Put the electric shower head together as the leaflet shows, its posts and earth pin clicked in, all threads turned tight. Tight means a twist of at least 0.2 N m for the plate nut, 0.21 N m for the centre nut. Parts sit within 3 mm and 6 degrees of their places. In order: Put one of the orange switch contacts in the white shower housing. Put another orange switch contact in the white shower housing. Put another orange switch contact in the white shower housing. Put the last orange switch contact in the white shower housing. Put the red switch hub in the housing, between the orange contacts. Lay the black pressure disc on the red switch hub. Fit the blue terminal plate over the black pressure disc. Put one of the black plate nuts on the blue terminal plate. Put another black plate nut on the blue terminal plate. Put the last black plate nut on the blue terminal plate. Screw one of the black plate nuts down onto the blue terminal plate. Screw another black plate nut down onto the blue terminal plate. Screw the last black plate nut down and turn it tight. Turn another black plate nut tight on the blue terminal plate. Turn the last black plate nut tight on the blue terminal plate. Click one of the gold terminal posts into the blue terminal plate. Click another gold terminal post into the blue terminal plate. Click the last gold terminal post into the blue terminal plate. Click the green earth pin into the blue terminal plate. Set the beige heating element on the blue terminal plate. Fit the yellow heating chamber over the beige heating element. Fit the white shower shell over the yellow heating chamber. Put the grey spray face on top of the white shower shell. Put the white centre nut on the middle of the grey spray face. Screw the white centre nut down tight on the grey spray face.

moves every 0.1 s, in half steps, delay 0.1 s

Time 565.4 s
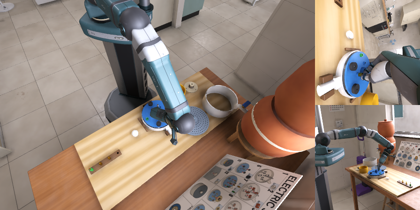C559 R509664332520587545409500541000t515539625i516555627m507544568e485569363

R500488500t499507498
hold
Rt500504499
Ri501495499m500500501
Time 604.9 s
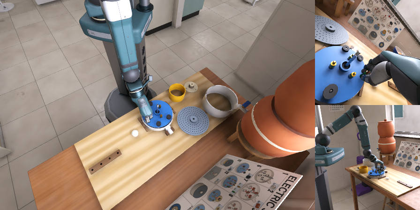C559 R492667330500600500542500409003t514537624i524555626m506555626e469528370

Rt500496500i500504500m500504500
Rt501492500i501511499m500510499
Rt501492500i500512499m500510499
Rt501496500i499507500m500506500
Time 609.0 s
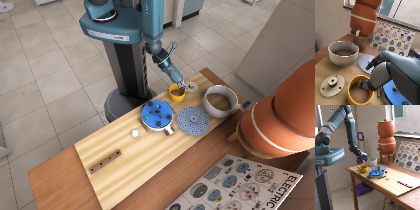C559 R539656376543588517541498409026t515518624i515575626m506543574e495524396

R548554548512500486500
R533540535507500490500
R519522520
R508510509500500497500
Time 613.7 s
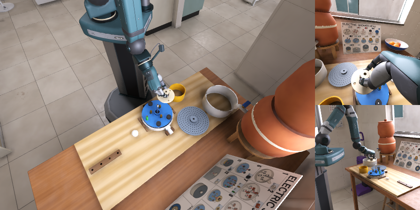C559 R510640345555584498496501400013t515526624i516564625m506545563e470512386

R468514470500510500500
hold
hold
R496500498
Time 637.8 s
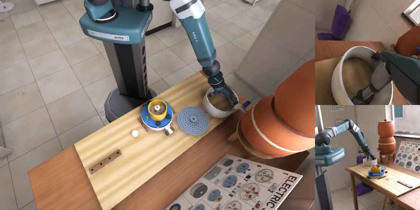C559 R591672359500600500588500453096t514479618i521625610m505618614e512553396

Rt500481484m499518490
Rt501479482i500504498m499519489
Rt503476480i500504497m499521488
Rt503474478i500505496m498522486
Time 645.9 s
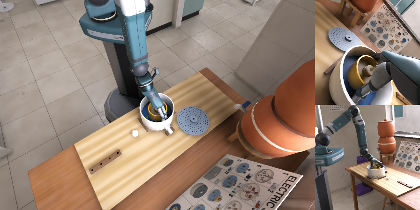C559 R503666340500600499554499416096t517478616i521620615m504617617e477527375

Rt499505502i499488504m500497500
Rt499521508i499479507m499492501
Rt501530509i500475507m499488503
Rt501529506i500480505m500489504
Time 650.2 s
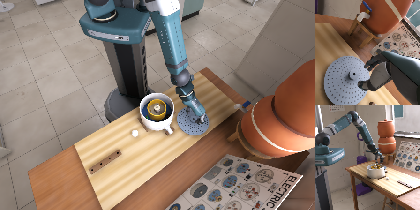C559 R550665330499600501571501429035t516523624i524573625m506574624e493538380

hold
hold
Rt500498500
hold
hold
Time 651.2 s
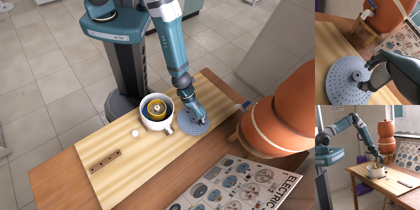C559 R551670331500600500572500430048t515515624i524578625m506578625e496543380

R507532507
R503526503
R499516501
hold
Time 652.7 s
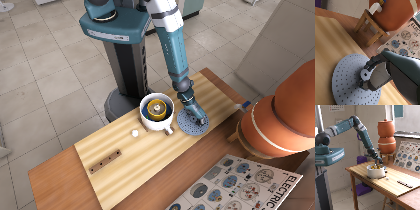C559 R553676333500600500572500431036t515520624i524570625m506572625e497547379

Rt500504500i500495500m500495500
Rt500504500i500495500m500495500
Rt501500500i500495500m500494500
Ri500501500
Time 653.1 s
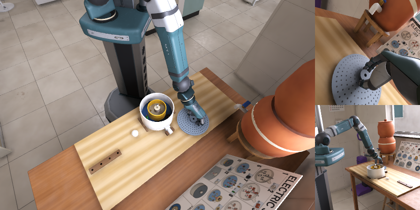C559 R553676333501600500572500431031t515521625i524566626m507570626e497547379

Ri500501500m500494500
Rt500501500m500494500
Rm500494500
Rt500503500i500499500m500498499
Rt501511498i500495499m499496498
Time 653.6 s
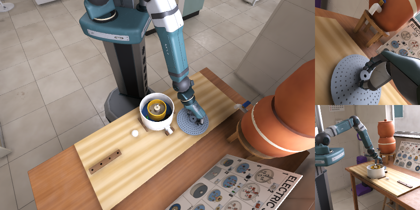C559 R553676332501600500573499431032t515519625i524566626m507566626e497547379

Rt502519496i499492498m499493497
Rt502523494i499491497m499489496
Rt502521495
R497488500i499491497
R496458501
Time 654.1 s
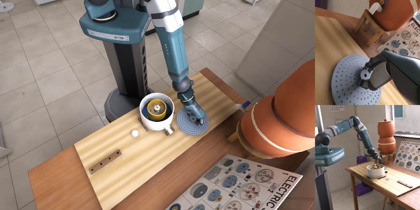C559 R552676333500600500572500431027t515522624i524564625m506565625e497546379

R492420500
R486386502t502519496i498492498m500491497
R477372502500502500500t502521495i498491497m500490496
R467370503500504500500
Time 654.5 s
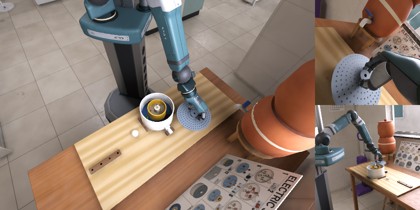C559 R550655333500600500572499430027t515522624i524564625m507565625e491529385

R442396509501508501500t502520495
R405438516501512501500
R377474518501516501500
R367492520500518500500
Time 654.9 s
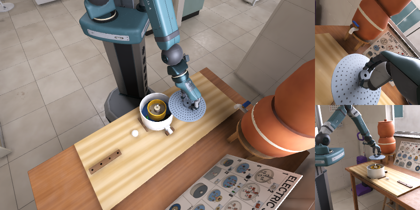C559 R532640336501600500566500425027t515522624i524564625m507565625e478513390

R374502518501518501500
R386510514501518501500
R411514511501514501500
R439518506501510501500
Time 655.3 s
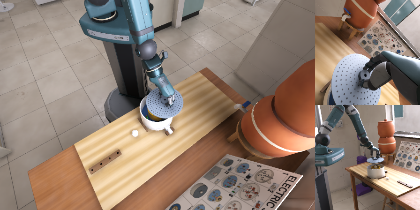C559 R509641339501600500556500417027t515522624i524564625m507565625e469508390

R466516502500506500500
R483510500
hold
R497498500501500501500
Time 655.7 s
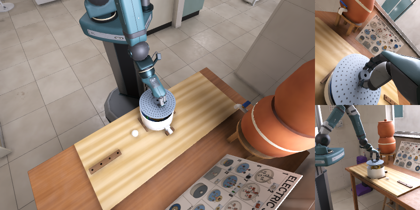C559 R505644340501600500554500416027t515522624i524564625m507565625e468509389

hold
hold
hold
hold
R500510500
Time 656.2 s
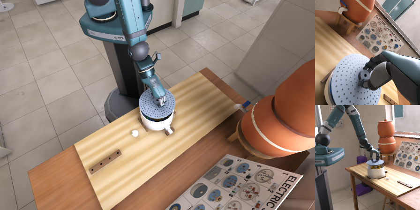C559 R505643340500600501554500416027t515522624i524564625m507565625e468509389

R501518499
R501518499
R500514500
hold
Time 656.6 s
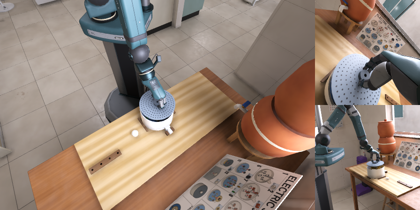C559 R505647340500600501554501416027t515522624i524564625m507565625e470511386

hold
hold
R500516500
R500532500
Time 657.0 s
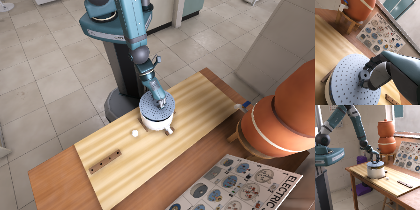C559 R505648339500600500554500416027t515522624i524564625m507565625e471512385

R500536500
R499526501
R499512501
hold
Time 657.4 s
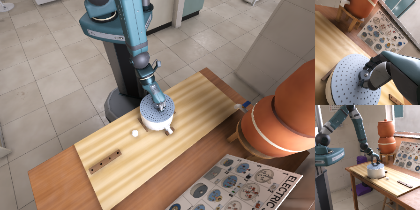C559 R505654339500600500554500416027t515522624i524564625m507565625e473517382

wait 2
R499500501t501510498i499495499m500495498
Rt500499500i500499500m500499500
Rt500498500i500502500m500502500
Rt500496500i500504500m500504500
Rt500492500i500511500m500512500
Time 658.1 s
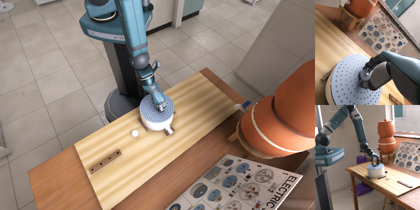C559 R505654339500600500554500416031t515520624i524566625m507567625e473517382

Rt500494500i500511500m500512500
Rt500498500i500507500m499511500
Rm499507499
hold
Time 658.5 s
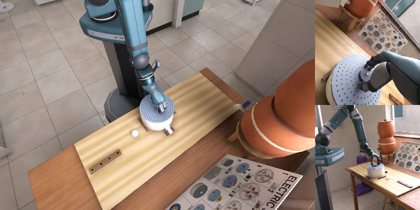C559 R505654340500600500554500416048t515515624i524577625m506580625e473517382

Rt500501500m500499500
Rm500496501
hold
Rm500497500
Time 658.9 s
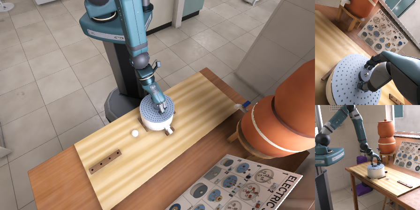C559 R505654340500600500554500416047t515516624i524577625m506580625e473517382

R499490499
R496472496
R479460481497502503500
R450462456496506504500
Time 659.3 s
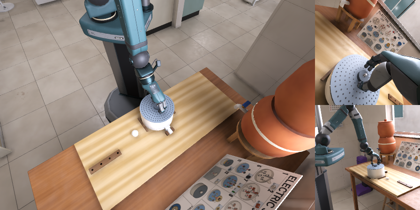C559 R504650339500600500554500416046t515516624i524577625m506578625e470513384

R428478433496510507500
R417498425496512510500
R420528427496510510500
R429564438496506510500
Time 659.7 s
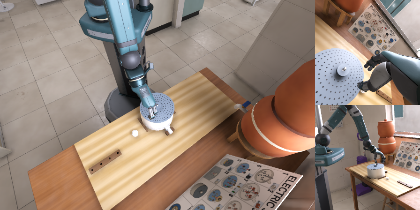C559 R490647325494600497548500412046t515516624i524577625m506577625e462514379

R443582449496504507500
R456582462497502506500
R468566475496502504500
R479546484
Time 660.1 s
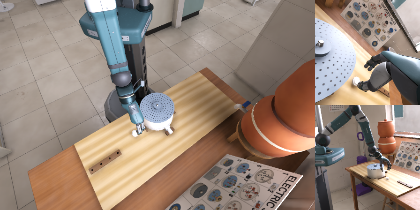C559 R479663315489599495545501411046t515516624i524577625m506577625e460528367

R489526491499500501500
R494512497
hold
hold
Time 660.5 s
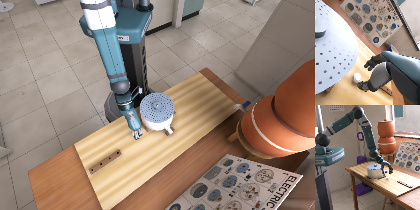C559 R477668314488599494545500411046t515516624i524577625m506577625e460531364

hold
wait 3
R500514500t501503500i500499500m500499500
R500528500t501509499i500496500m500496500
R500536500t501504500i500498500m500498500
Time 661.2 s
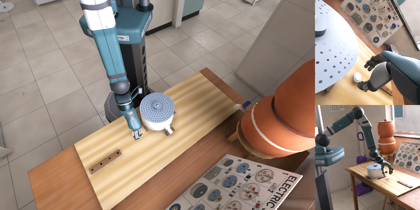C559 R477670314488599494545500411044t515518624i524577625m506577625e460533363

R500536500t500498500i500501500m501500500
R500532500i500502500
R500528500m500501500
R499516501
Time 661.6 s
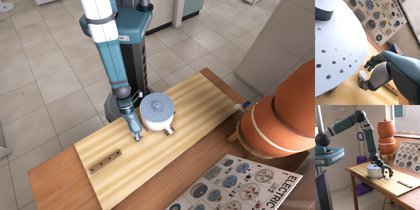C559 R477677314488599494545500411043t515518624i524576625m507576625e461539360

hold
hold
hold
Rt500505500i500495500m500495500
hold
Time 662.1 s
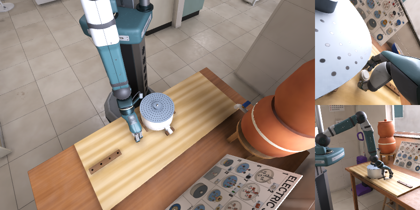C559 R477678314488599494545500411043t515518624i524576625m506576625e461540360

Rt500505500m500495500
Rt500504500i500495500m500495500
Rt500504500i500495500m500495500
R500502500i500495500m500495500
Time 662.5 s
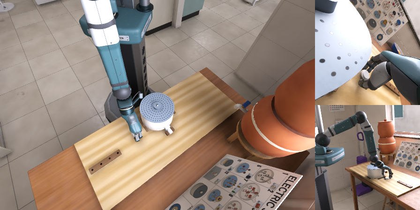C559 R477678314488599494545500411031t515524624i524571625m506569625e461540360

Rt500504500i500495500m500495500
Rt500499500i500495500m500501500
Ri500495500m500501500
Ri500494500
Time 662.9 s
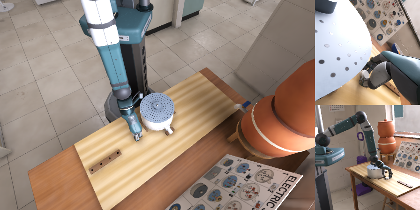C559 R477678314488599494545500411028t515524625i524567626m506567626e461540360

Rt500505499i500498499m500497499
Rt501512497i499496498m500494498
Rt501518496i499494498m500492498
Ri499492498m500493498
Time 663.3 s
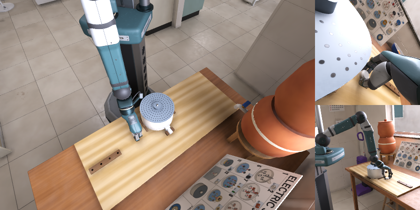C559 R477678314488599494545500411025t515526624i524566625m506566625e461540360

R500486503
R504460504m500492497
R512426510500496500500
R522396520500494500500
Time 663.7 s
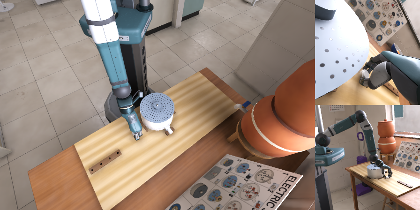C559 R478673314489599494545500411024t515527624i524565625m506566625e461533364

R532384530500490500500
R540384539500488500500
R555402552501484501500
R572430567501478501500
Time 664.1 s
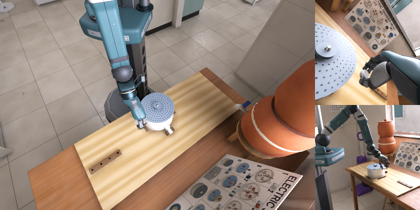C559 R485649321489599492552499415024t515526624i524565625m507566625e461513380

R580462575500476500500
R578492573501476499500
R564512558501480499500
R544520541501486499500
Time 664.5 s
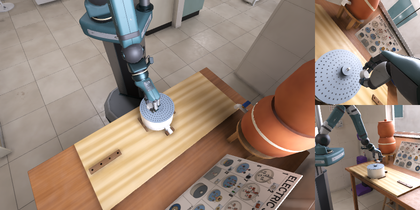C559 R500643336490599491566500425024t515526624i524565625m507566625e467509388

R526516522
R512508510
hold
hold
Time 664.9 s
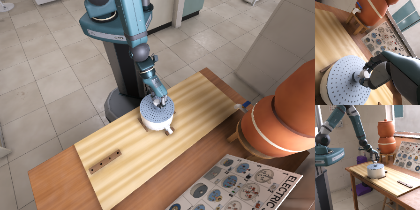C559 R504646340491599491569500427024t515526624i524565625m507566625e470510388

Rt502515496
hold
hold
hold
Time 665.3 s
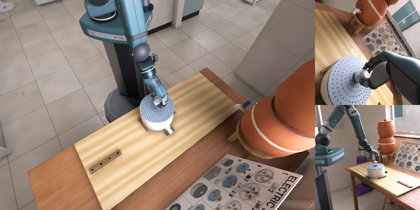C559 R504646340491599491569500427024t516526624i524565625m507566625e470510388

R501508499500498500500
R501518499
R501518499
R501512499500500500500
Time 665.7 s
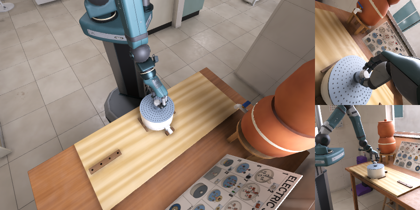C559 R505648340491599491569500428024t516526624i524565625m507566625e471512386

hold
hold
hold
R500502500
R500506500501504499500
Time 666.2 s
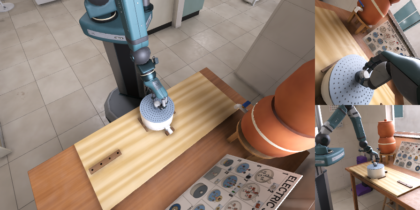C559 R505649340491599491569500428024t516526624i524565625m507565625e472513385

R499504499509520489500
R497504497516538479500
R494504497519548474500
R493504498519550471500
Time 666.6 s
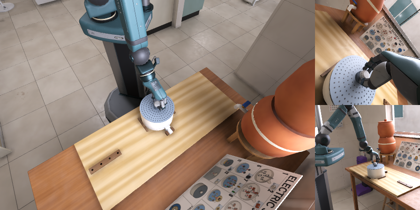C559 R505650340500600499555499417023t515526624i524564625m507565625e471513385

R493506498516550468500
R492506500512546469500
R496504501508530479500
R499504501
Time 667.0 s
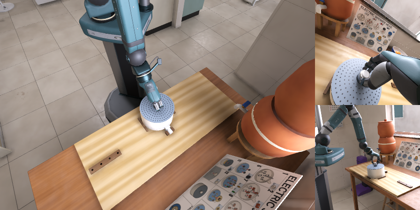C559 R504650339522597506525500403024t515526624i524565625m506565624e470514383

Rt504515496i498493498
hold
Rt503512497i499495498m500495498
Rt500504499i500498499m500498499
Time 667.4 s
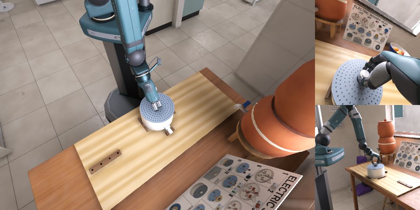C559 R504650339524597506523500403024t516526624i524565625m506565624e470514383

Rt499499500i501501500m500501500
Rt499497500i500503500m500503501
Rt499495500i500505500m500505501
Rt499491500i499511500m500510501
Rt500494500i500509500m500510500
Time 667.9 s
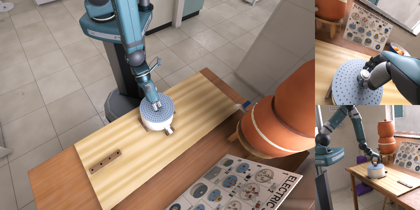C559 R504650340524597506523500403033t515522624i524569625m506569625e470515383

Rt500497500i500505500m500505500
Ri500501500
hold
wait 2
R501482499497486511500t500488500i500512500m500512500
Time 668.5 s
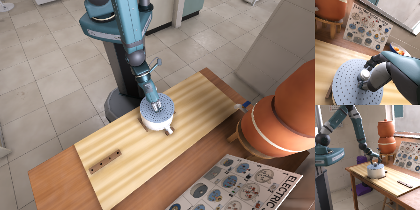C559 R504650340524597506523500403044t515517624i524577625m506576625e470515383

R504462496495468524500t500476500i500524500m500524500
R509454495493444542500t500474499i500526499m500527500
R509456495492422555500t500482498
R510458493493408559500
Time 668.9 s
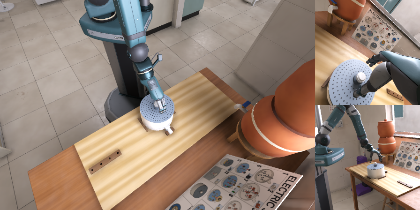C559 R504642338494600504557507418096t515490624i524605625m507604625e468508390

R509460495493404556500
R509466495495400552500
R506472494496398551500
R503480494500398547500
